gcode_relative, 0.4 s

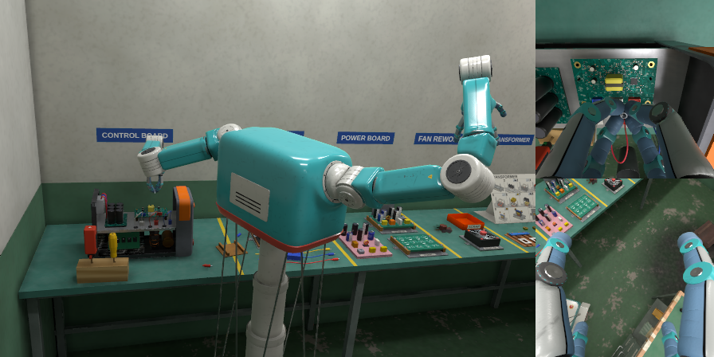R 329 -453 793, 67 9 -74, -31 -87 -38, 126, tips 0 -73 123, 72 0 123, 0 72 123, -72 0 123. L -71 737 281, 0 -1 -100, 94 34 0, 6, tips 0 9 123, 10 0 124, 0 -11 124, -10 0 123. Base. Camera -954 -1001 1011, 63 70 -32, 76 -65 8

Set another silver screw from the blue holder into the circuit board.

T2 G91 G1 X-48.0 Y39.2 Z-58.2 A0.0 B0.3 C0.2 S0.0
